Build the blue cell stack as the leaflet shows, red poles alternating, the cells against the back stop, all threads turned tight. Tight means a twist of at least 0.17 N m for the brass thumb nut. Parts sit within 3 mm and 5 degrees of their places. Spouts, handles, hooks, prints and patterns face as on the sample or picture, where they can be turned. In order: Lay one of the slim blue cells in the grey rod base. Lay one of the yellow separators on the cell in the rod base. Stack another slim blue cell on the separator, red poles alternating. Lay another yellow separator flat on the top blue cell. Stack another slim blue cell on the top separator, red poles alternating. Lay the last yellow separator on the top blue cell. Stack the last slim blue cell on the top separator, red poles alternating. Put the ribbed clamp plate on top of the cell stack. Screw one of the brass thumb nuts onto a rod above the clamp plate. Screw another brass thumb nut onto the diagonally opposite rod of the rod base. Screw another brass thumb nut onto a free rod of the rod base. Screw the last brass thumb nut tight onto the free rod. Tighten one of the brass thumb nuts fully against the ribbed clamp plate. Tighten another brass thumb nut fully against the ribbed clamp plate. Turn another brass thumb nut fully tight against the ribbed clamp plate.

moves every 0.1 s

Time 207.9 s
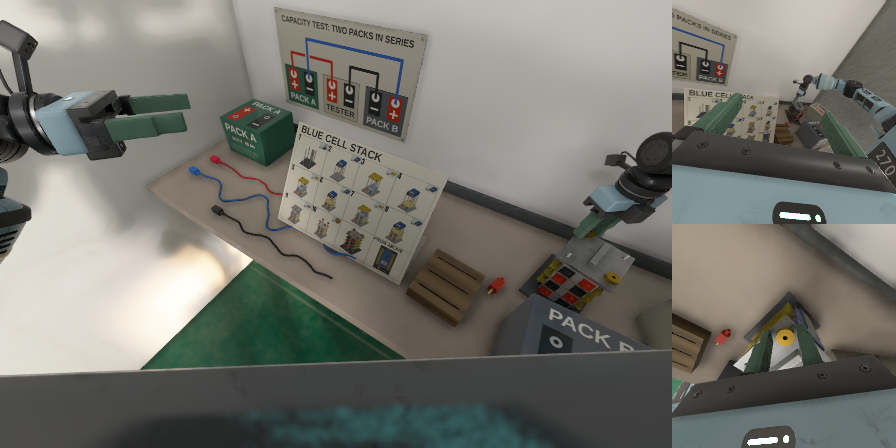C549 R644626352500600500599500514034e634544280 L454547342593508535536477410110e379589265

R501500499500466500500
R500500500501451499500
R500500500501446499500e501500499
R500500500500445499500
R500500501500446499500
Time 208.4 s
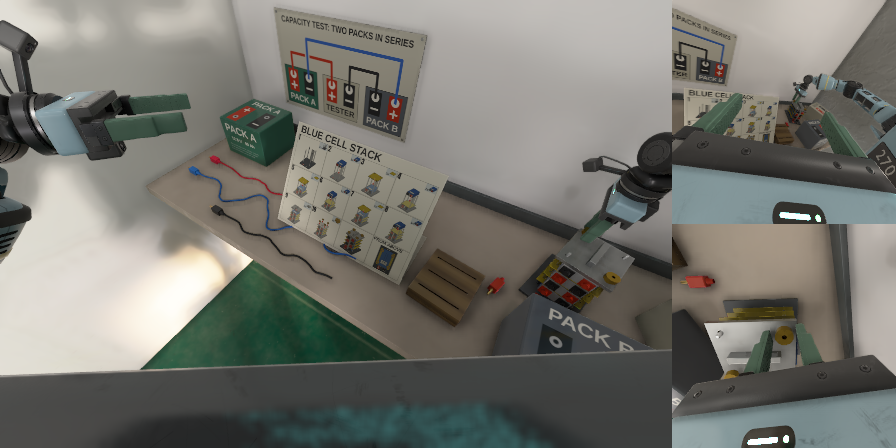C549 R644625352500600500555500584034e635545279 L454547342593507535536477410110e379589266

R500501500500446499500
R501500499501446499500e501500499
R500500499500445499500
R500500500500445499500
R499502500500446499500
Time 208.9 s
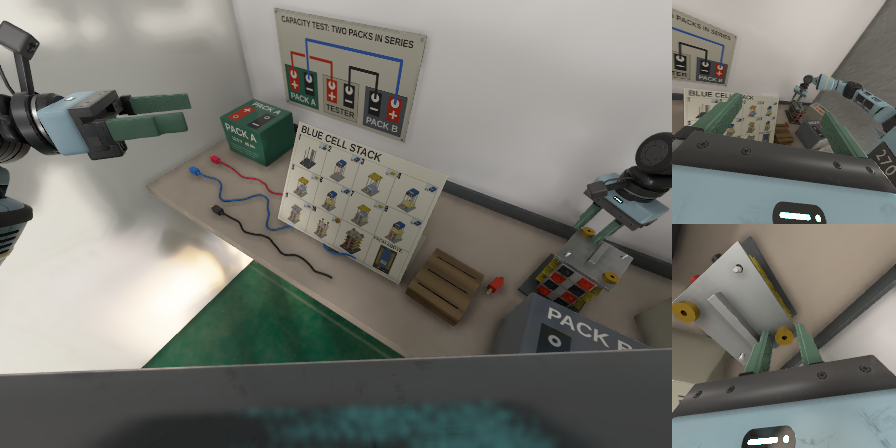C549 R644626352500600500457500590034e635547279 L454548342593508535536477410110e379590266

R500500500500446499500e501500500
R500500500500446500500
R500500500500446500500
R501499500501446499500
R500500500501446499500e500499500
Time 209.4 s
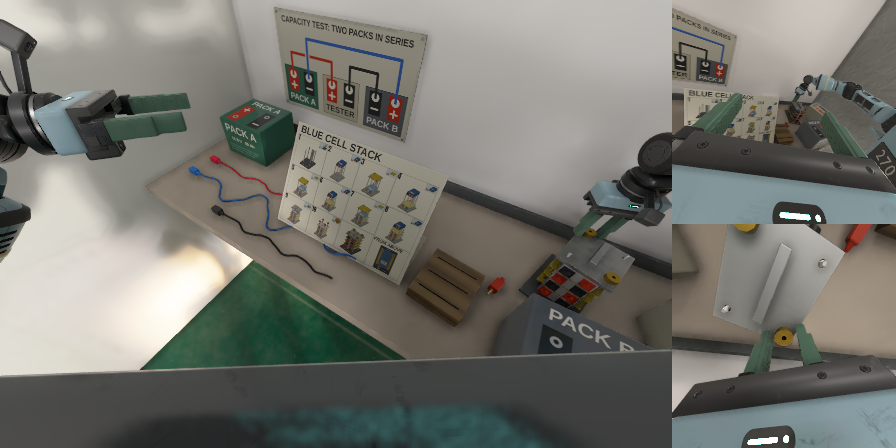C549 R644626352500600501401499510034e636548278 L454547342593507535536477410110e379589265

R500500500500445499500
R500499501500445499500
R500501500500446499500
R500500500501446499500e501500499
R500501499501446499500
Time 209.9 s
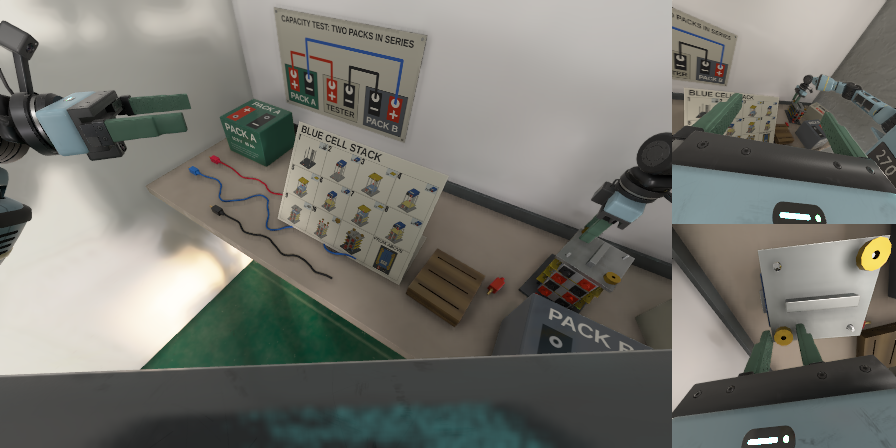C549 R644626352500600500440500420034e635548278 L454547342593508535536477410110e379589265

R500500500500446499500
R500500500500445499500
R500500500501445499500e501500500
R501500500501446499500
R500500500500446499500
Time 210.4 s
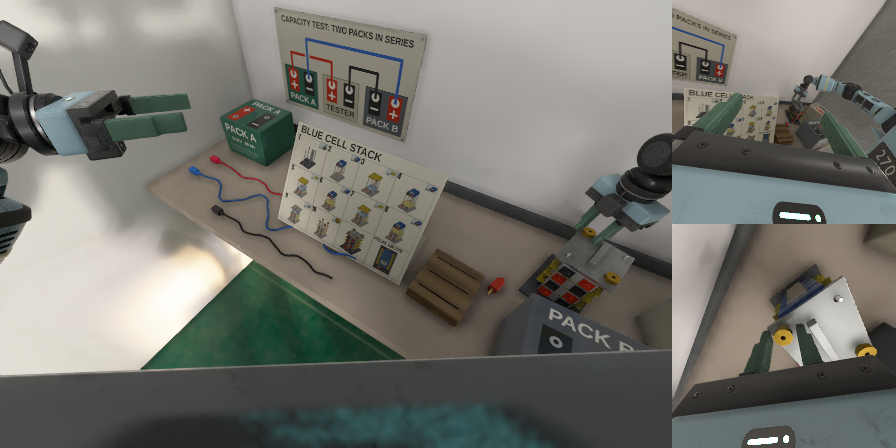C549 R644626352500600501538501407034e636549278 L454547342593507535536477410110e379589266

R500500500500446499500e499500501
R500501500500446499500
R500500500501458499500
R500501499500479500500
hold
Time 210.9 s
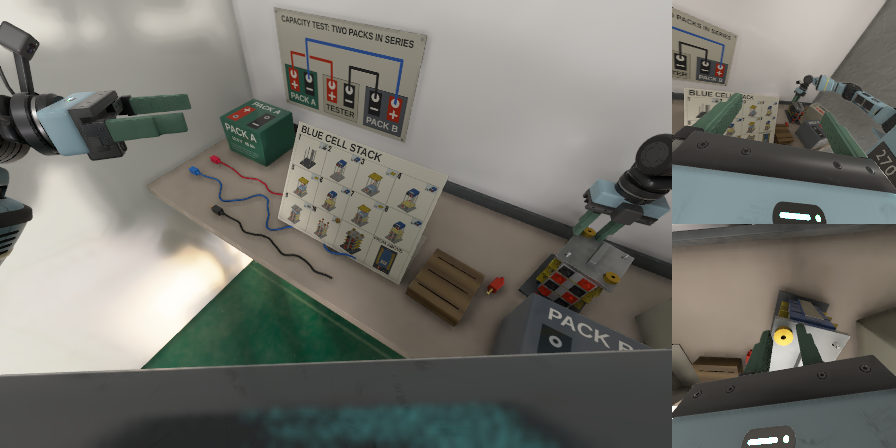C549 R644626352500600500592500461034e636550278 L454547342593508535536477410110e379589266

hold
hold
R500500500500500500487
hold
hold
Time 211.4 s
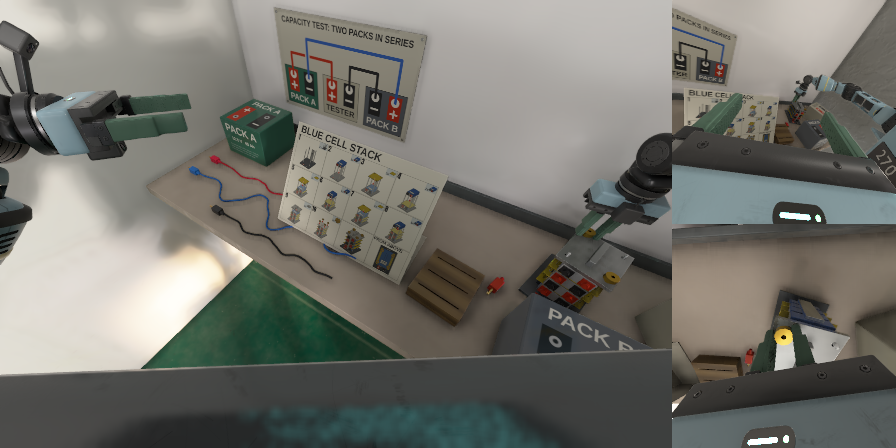C549 R644626352500600500593500463023e635550278 L454547342593507535536477410110e379589266

hold
R500500500500513500500
R500500500500535500500
R500500500500549501500e500497501
R500500500500554501500
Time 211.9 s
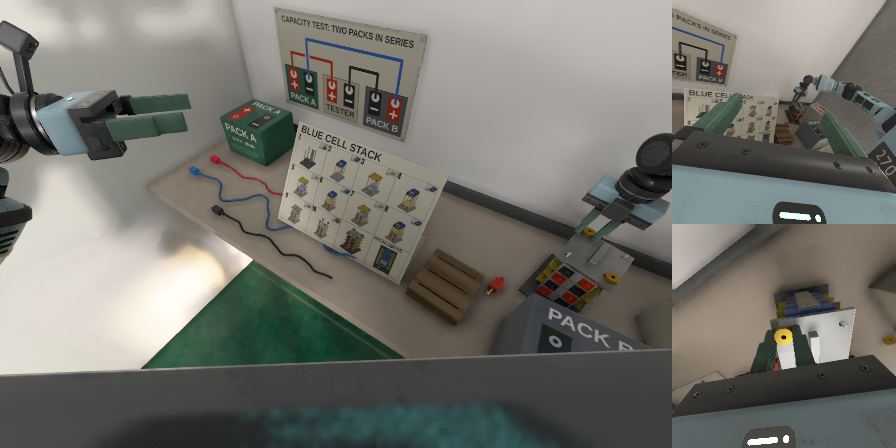C549 R644626352500600500560501420023e636549278 L454547342593507535536477410110e379589266

R501500500499555501500
R501500500499554501500
R501500500500554501500e500497501
R501500500500555501500
R501500500499555501500
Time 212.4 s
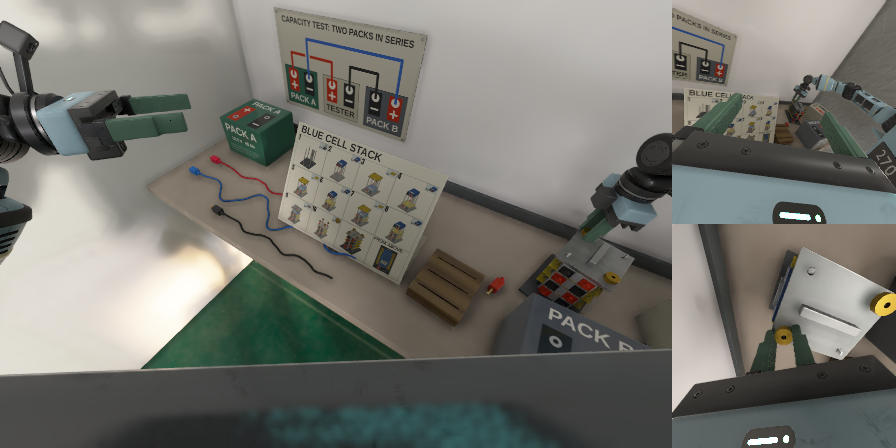C549 R644626352499600501462500407023e635549278 L454547342593507535536477410110e379589266

R501500500499554501500
R501500499500554500500e500496501
R501500499500555500500
R500500499499555501500
R500500499499554502500
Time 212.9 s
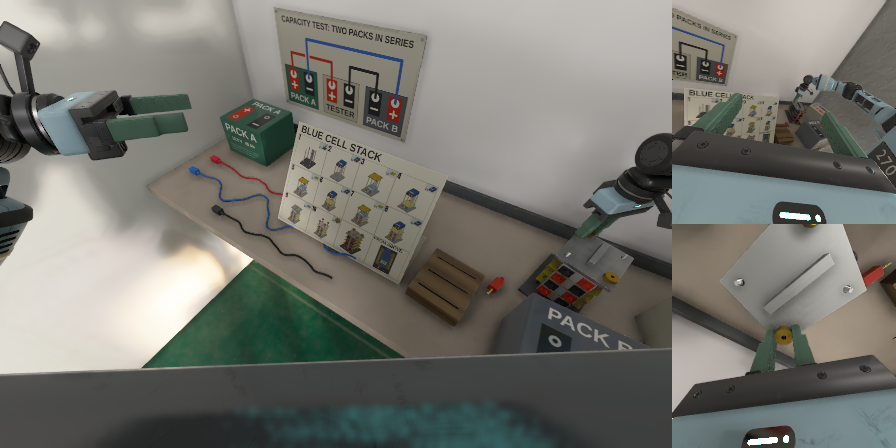C549 R644626353500600501401500485023e635548279 L454548342593508535536477410110e379589266

R500500499499554501500e500497501
R500500499499555501500
R500500499500555501500
R499500499500554501500e500498500
R499500499500554502500
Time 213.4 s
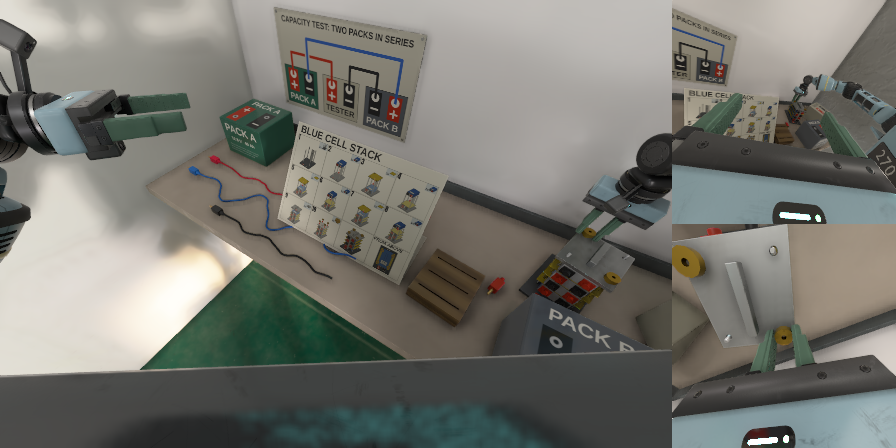C549 R645626352500600501436500577023e635547278 L454547342593507535536477410110e379589266

R499500500499555502500
R499500500499555501500e498497503
R499500500500554501500
R499500500500554501500
R499500500500554501500
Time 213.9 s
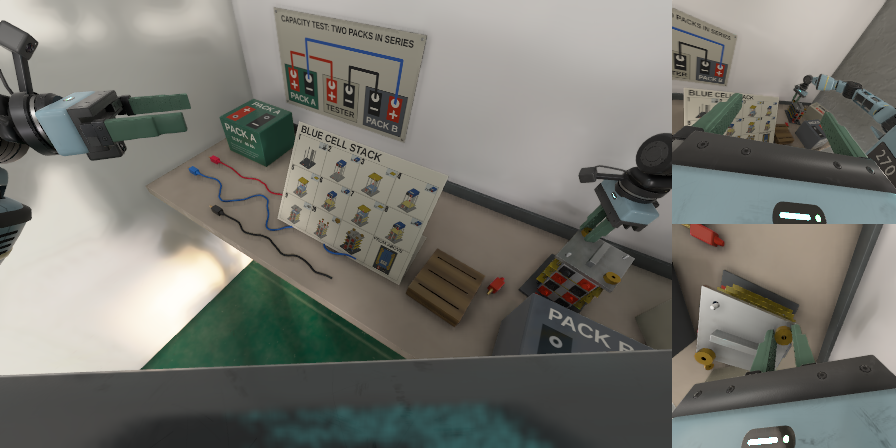C549 R645626352500600500533500595023e635546279 L454547342593508535536477410110e379589266

R499500501500555501500e499497502
R499500501500555502500
R499500501500554501500
R499500501500554501500e498497502
R499500501500542501500
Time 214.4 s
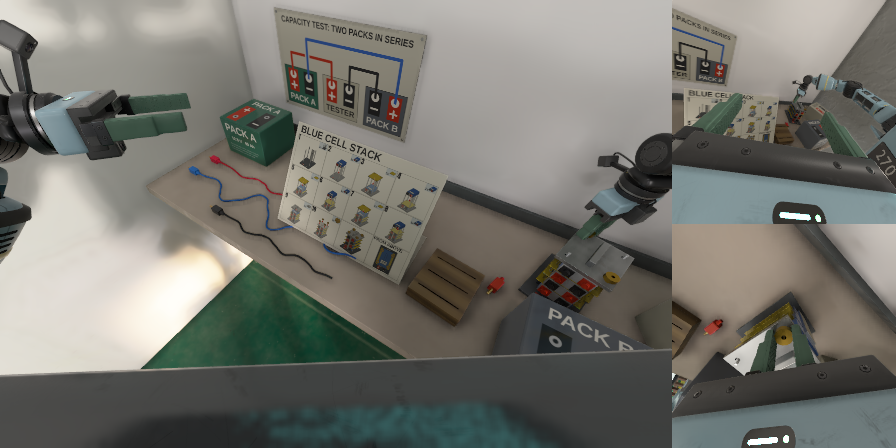C549 R645626352500600500597500523023e634545280 L454547342593507535536478410110e379590266

R499500501500521501500
hold
hold
hold
R500500502500499500511
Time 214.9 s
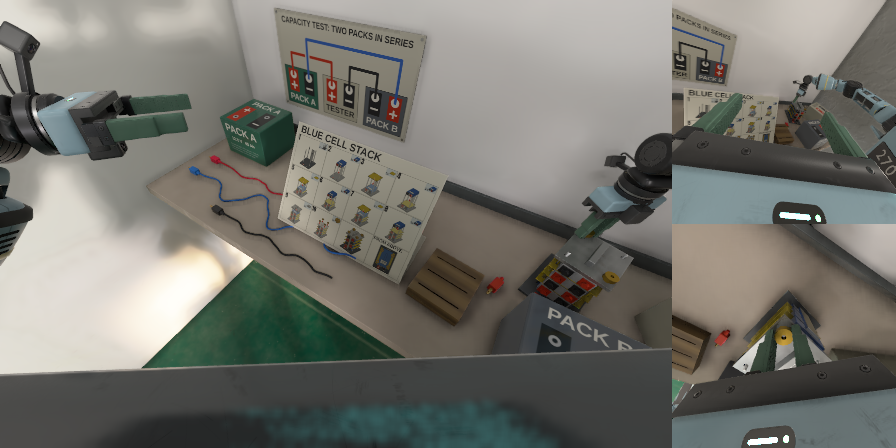C549 R645626352500600500599500512024e634545280 L454547342593507535536477410110e379589266

hold
hold
R500500499
R500500499501488500500
R500500500501466500500
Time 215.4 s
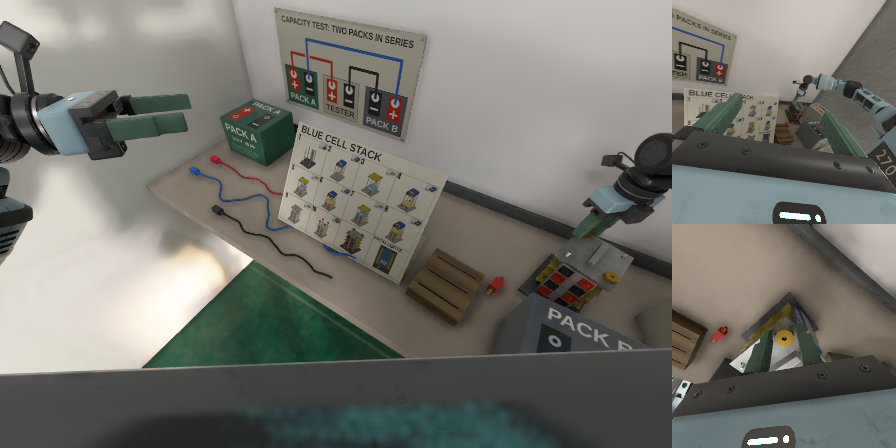C549 R644626353500600501596500527034e634545280 L454547342593507535536477410110e379589266

R500500500500451499500
R500500500500447499500e500499500
R500500500500447499500
R500500500501447499500
R501500500501446499500
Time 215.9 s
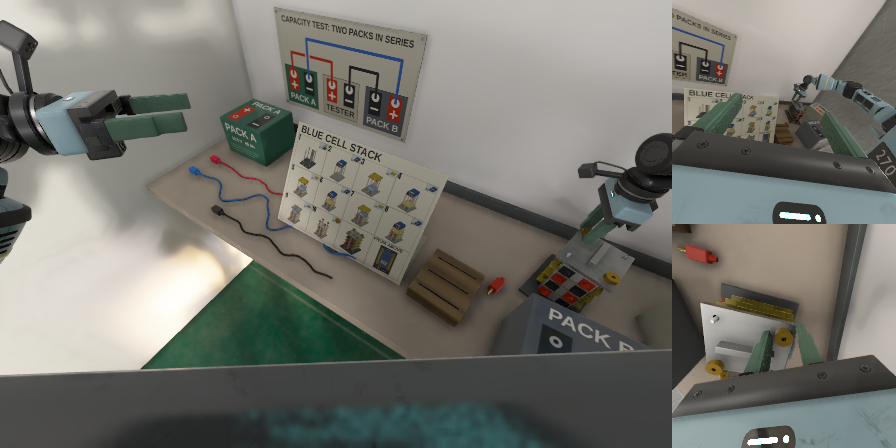C549 R644626352500600501530499595034e635546279 L454547342593507535536477410110e379589266

R501500500500446499500e500501500
R500500500500447499500
R499500500500447499500
R500500499500446499500e500501500
R500500500500446499500
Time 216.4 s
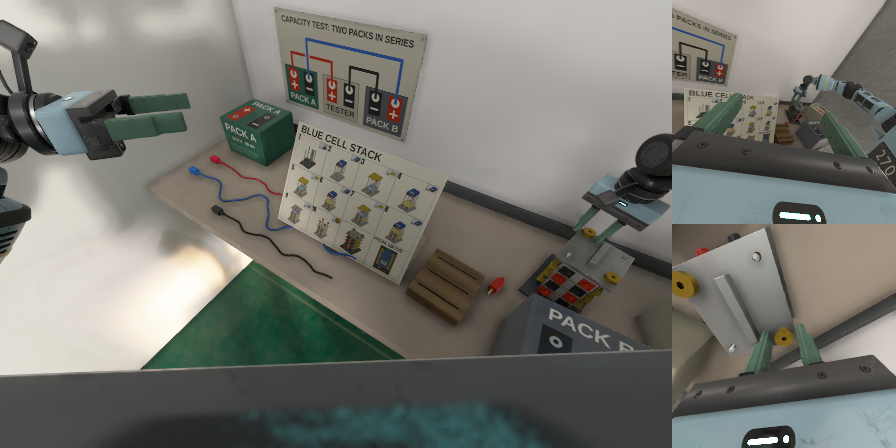C549 R645626352500600501435500576034e635547279 L454547342593507535536477410110e379589266

R500500501500447499500
R500501500500447499500
R500500500500446500500e500499500
R500500500500446499500
R500500500501446499500
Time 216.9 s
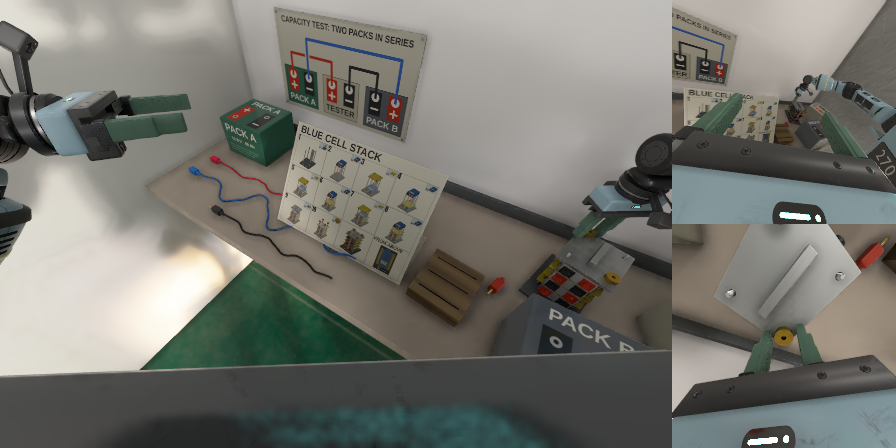C549 R644626352500600500400500495034e635547279 L454547342593508535536477410110e379589265

R500500500501447499500
R501500500500447499500e499500501
R500500500500446499500
R500500500500458499500
R500501499500480500500
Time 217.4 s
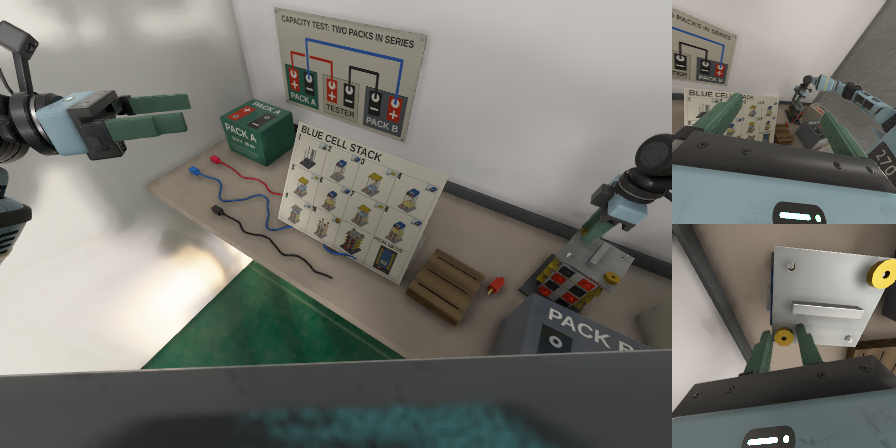C549 R644627352500600500449500414034e635549278 L454547342593508535536477410110e379589266

hold
R500500500500500500500
R500500500
R500500500500500500487
hold
hold
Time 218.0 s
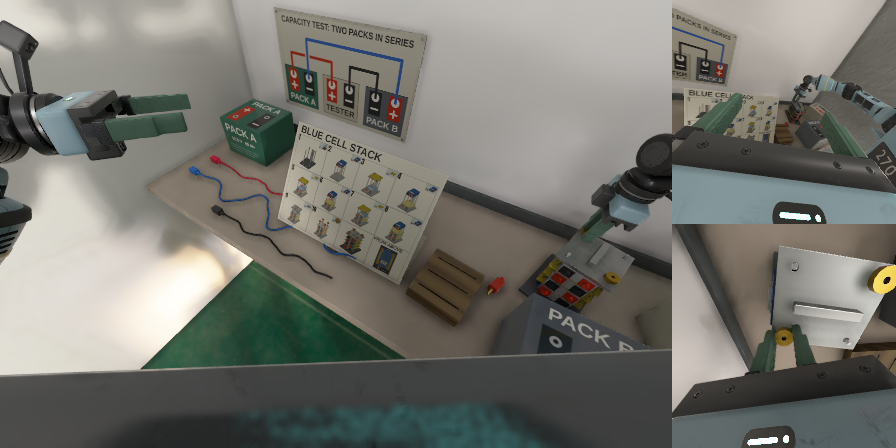C549 R644626352499600500450500413023e635549278 L454547342593507535536477410110e379589266

hold
R500500500500512500500
R500500501500532500500
R500500501500546501500e499497502
R500500501500551501500
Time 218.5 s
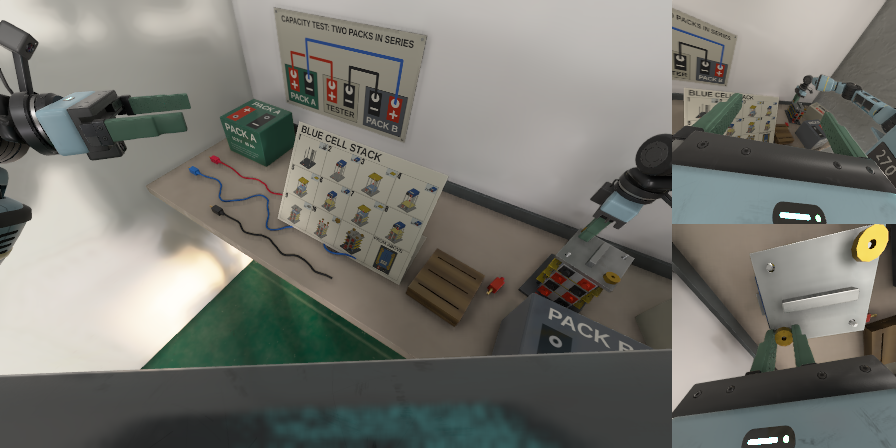C549 R645626352500600501419500441023e635548279 L454547342593507535536477410110e379589266

R500500501499551501500
R500500501499551501500
R500500501500551501500e500497501
R500500501500551501500
R500500501500551501500
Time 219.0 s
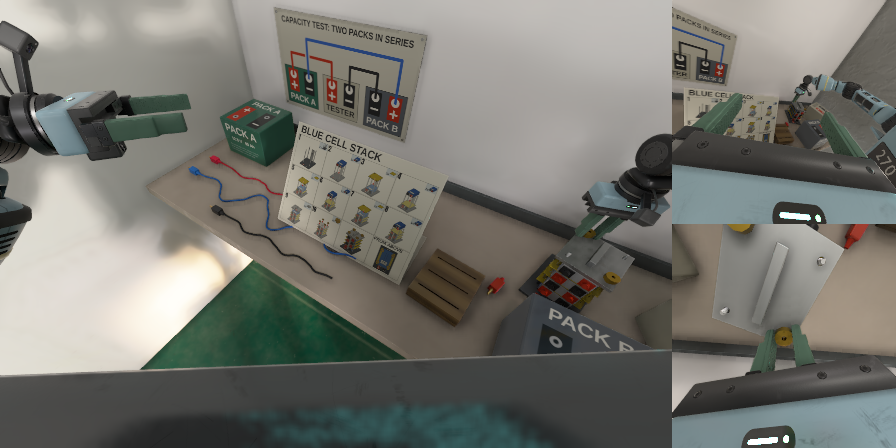C549 R645626352500600500406500533023e635547279 L454547342593508535536477410110e379589266

R500500501500551501500
R500500501500551501500e499497501
R500500501500551501500
R500500501500551501500
R500500501500551501500e499497501
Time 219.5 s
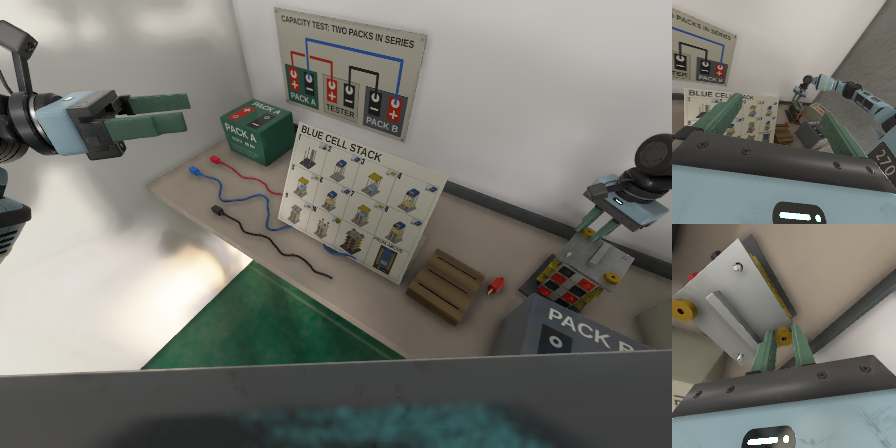C549 R645626352500600500473500596023e635547279 L454547342593507535536477410110e379589266

R500500501500551501500
R500500501500551501500
R500500501500551501500
R500500501500551501500e499496500
R500500501500551501500
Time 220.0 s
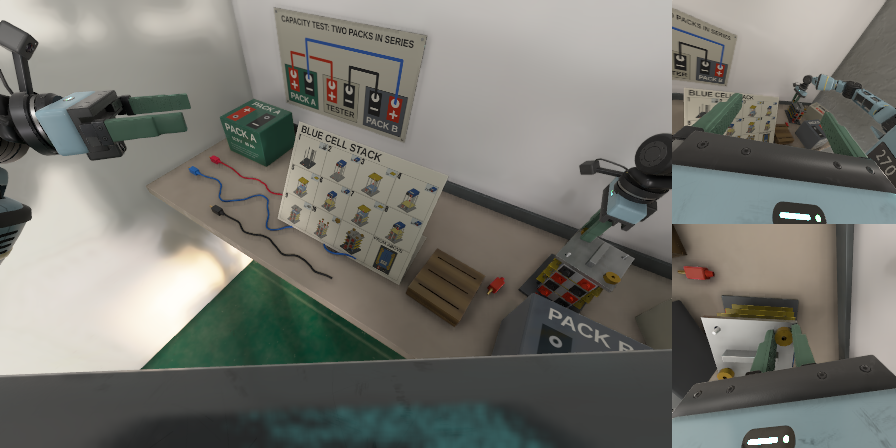C549 R644626352500600500556500583023e634546280 L454547342593507535536477410110e379589266

R500500501500551501500
R500500501500539501500
R500500501500519500500
hold
hold
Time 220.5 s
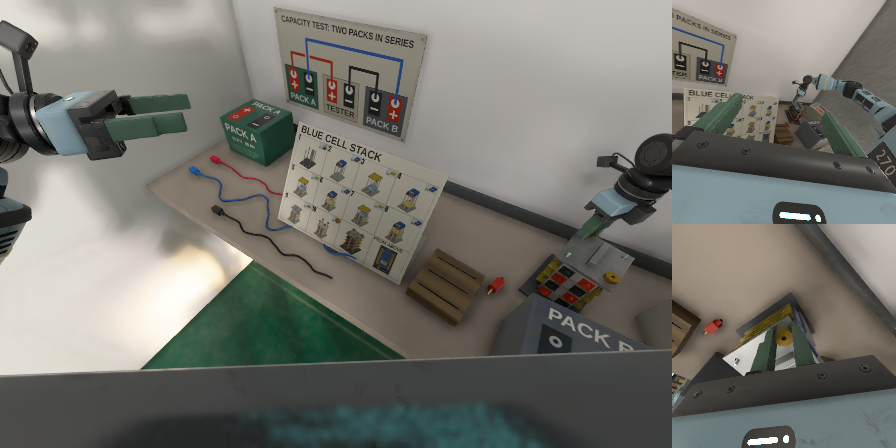C549 R645626352500600500595500532023e634545280 L454547342593507535536477410110e379589266

R500500501500500500513
hold
hold
hold
hold
hold
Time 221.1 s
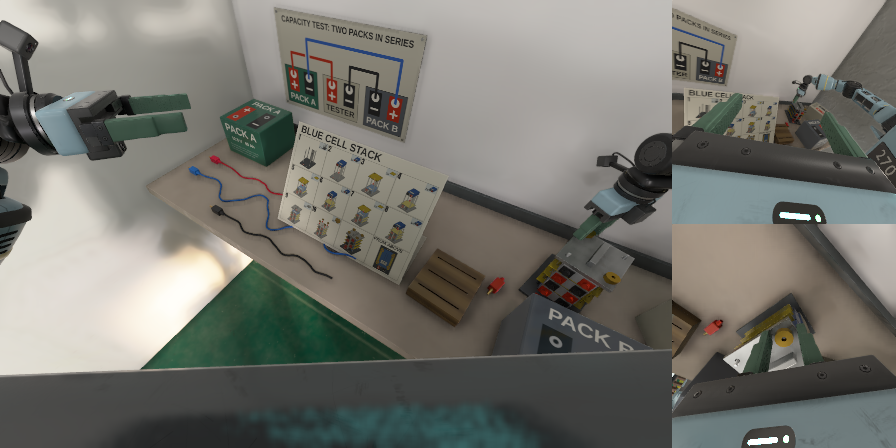C549 R645626352500600500595500532036e634545280 L454547342593507535536477410110e379589266

R499490499500499500500
R499480498500497500507
R499480495500492500500
R498486490500486499500
R497490487500483499500e509493486
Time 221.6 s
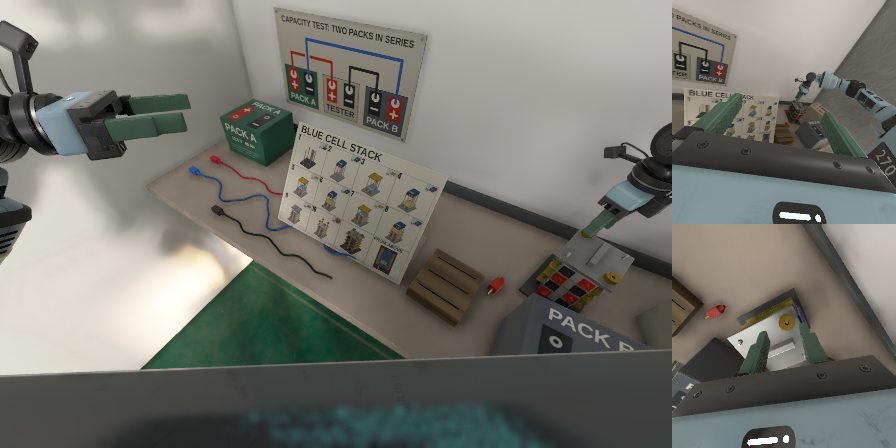C549 R644618349501600500589499546043e637542275 L454547342593507535536477410110e379589266

R497493486499481499500e507492486
R497495485499481499500e508497485
R497496484499482499500e508499485
R497498484499482499500
R498496484500481499500
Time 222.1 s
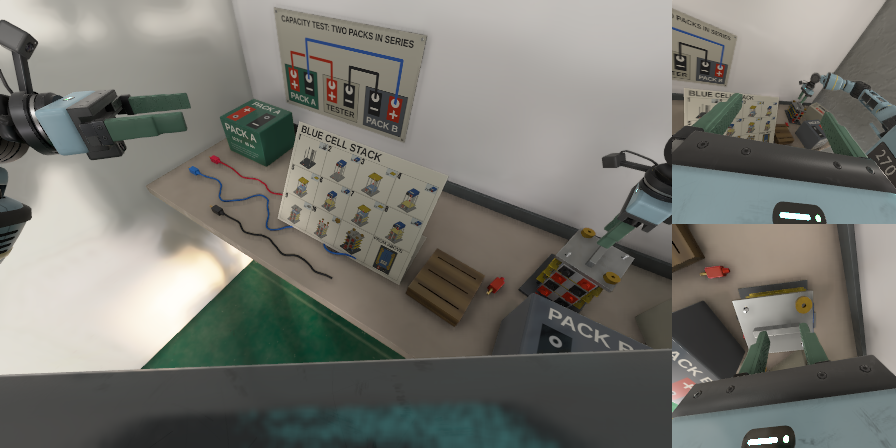C549 R642616341503600500567498574043e641541267 L454547342593507535536477410110e379589266

R498498483499481499500
R498498484499482499500
R498498484499482499500
R498498483498482499500
R498498483498481499500
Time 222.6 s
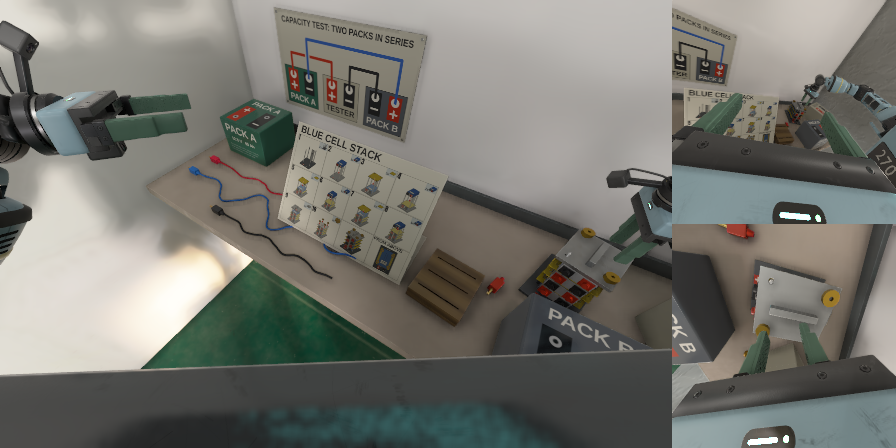C549 R641615332505600499537499593043e645542258 L454547342593507535536477410110e379589266

R499498484499481499500
R499498484499482499500
R499499483498482499500
R500499483498482499500
R500499483498482500500
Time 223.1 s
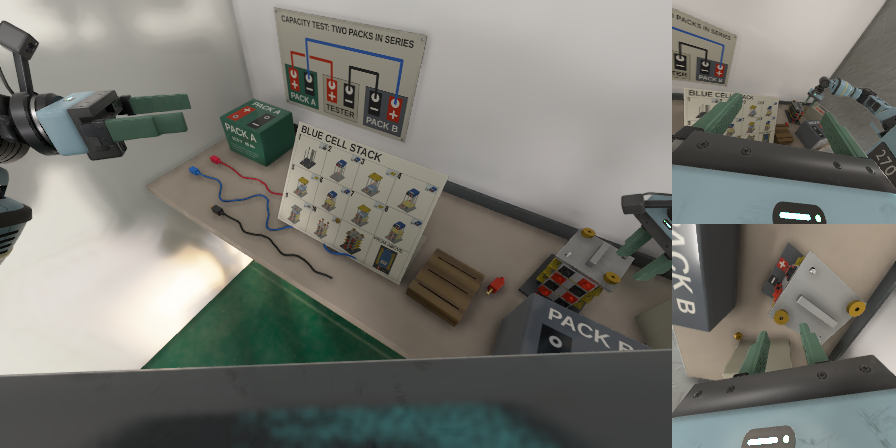C549 R641614323507600498502502600043e647545249 L454547342593507535536477410110e379589266

R500499483498481500500
R499499484498481499500
R500500483498482499500
R500500483498482499500
R501500483498482499500
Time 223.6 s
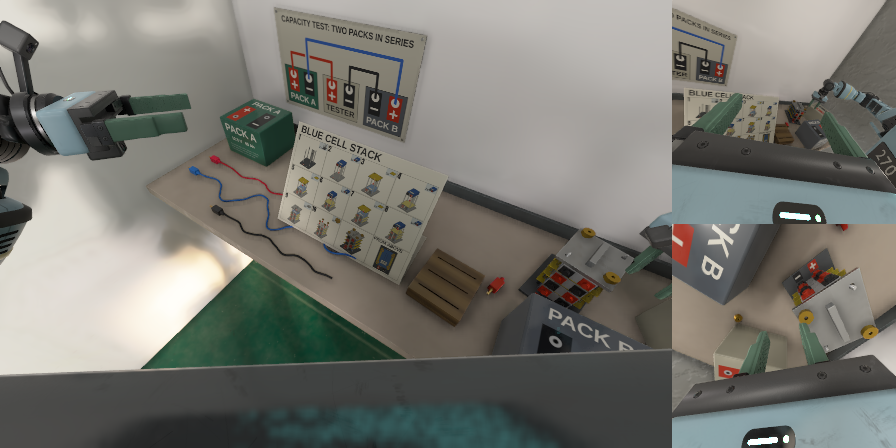C549 R641613313509600497467505594043e649548240 L454547342593507535536477410110e379589266

R501500483498482500500
R501500483498482500500e499508484
R501500484498481499500e499510484
R501501484497481499500e499509485
R501501483497482499500
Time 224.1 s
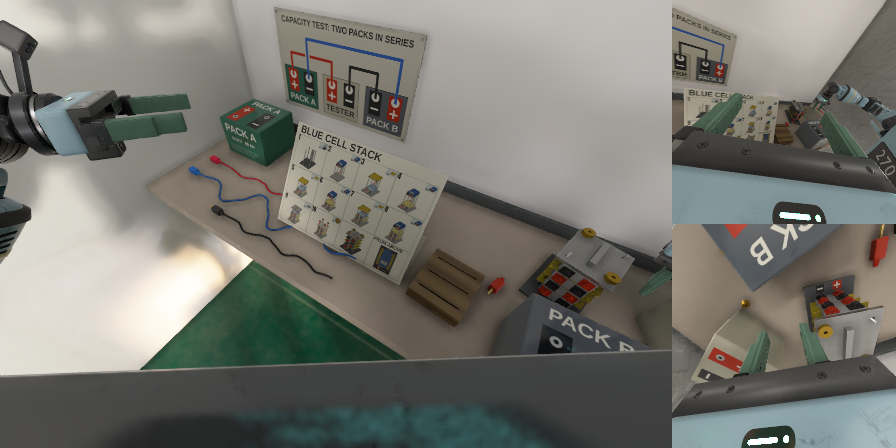C549 R642613304511599497436510577043e649552230 L454547342593507535536477410110e379589266

R501502483498482500500
R502503483497482500500
R503502483497482499500
R502503484497482499500
R503503484497482500500
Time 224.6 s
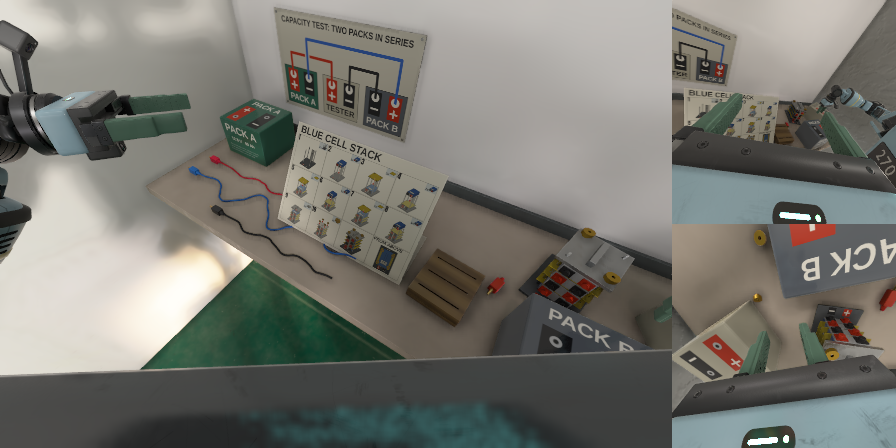C549 R643615295513599496414513550043e648555221 L454547342593507535536477410110e379589266

R503504484497482500500e497506484
R504505484497481500500e496509485
R504506485497481499500e496506486
R504507485497482499500
R504508486497482500500
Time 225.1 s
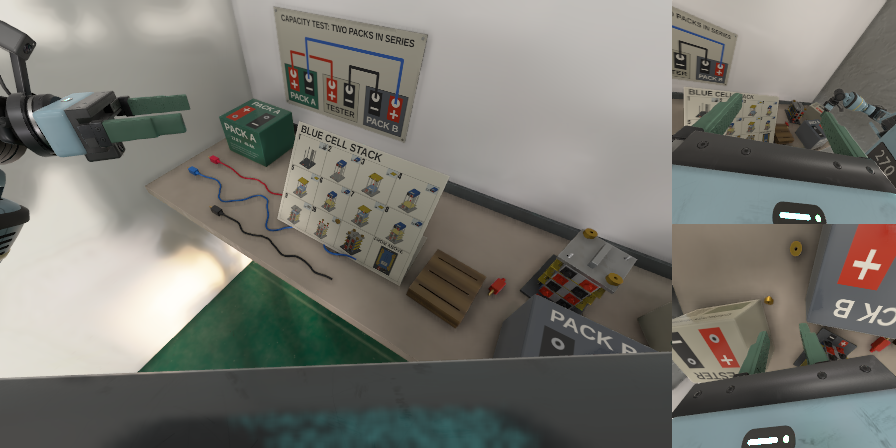C549 R644617286515599495403516519043e646557212 L454547341593508535536477410110e379589265

R505508487497482500500
R505510487497482500500
R506510488497482500500e497501490
R506511490496482500500e498502492
R506513492496482499500
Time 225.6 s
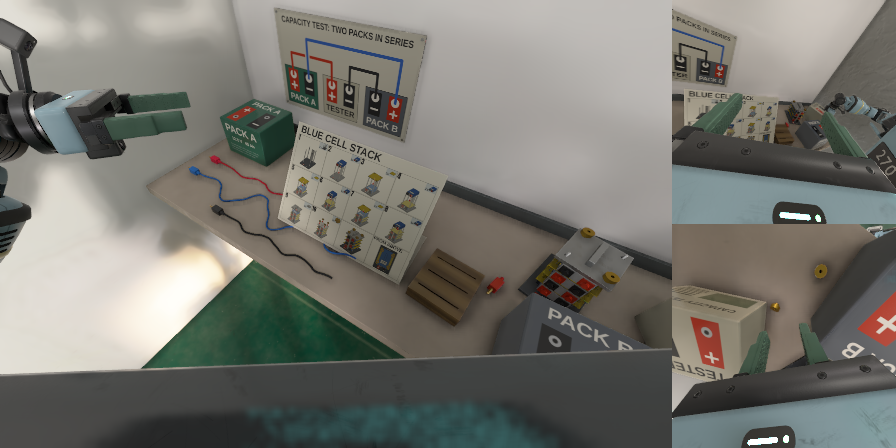C549 R648624281517598494403515481043e644558208 L454547342593507535536477410110e379589266

R506515492496482499500
R506514493497482500500
R505513494497483500500
R503508497498489500500
hold
